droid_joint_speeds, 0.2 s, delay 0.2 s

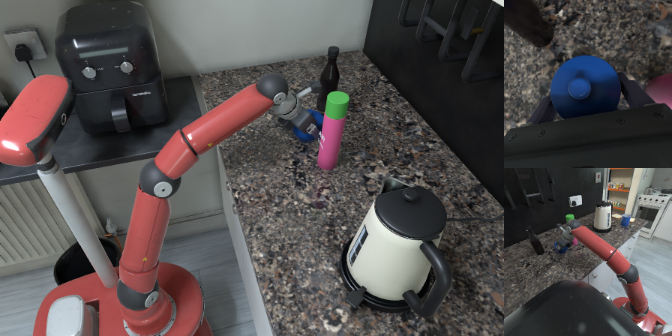R joints -41 20 -37 51 18 76 172, 620 187 940, 56 18 -81, 31 -95 0, 89. Torso joints 176. Camera 259 -597 1660, 17 67 -72, 97 -25 -1

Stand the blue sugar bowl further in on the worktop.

[-0.02, -0.01, 0.00, 0.01, -0.01, -0.01, 0.00, 0.06, 0.000]
